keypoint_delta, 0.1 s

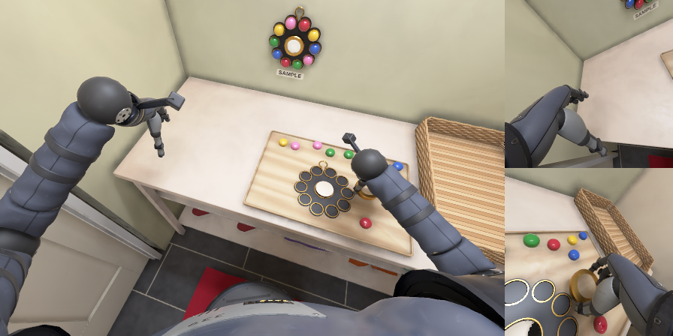R 362 620 335, 0 100 0, 96 0 29, 46, tips 15 5 125, 15 88 125, 6 44 67, -10 40 60, -21 40 55. L -230 433 389, 0 100 0, 13 0 -99, 96, tips 15 12 123, 21 -106 124, 4 -106 125, -13 -107 122, -28 -104 102. Camera 1480, 0 83 55, 100 0 0

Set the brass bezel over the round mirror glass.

R447499508515501501484501498t501516500i501484500m500500498r500501497l500500498 L500500500500500500500500500
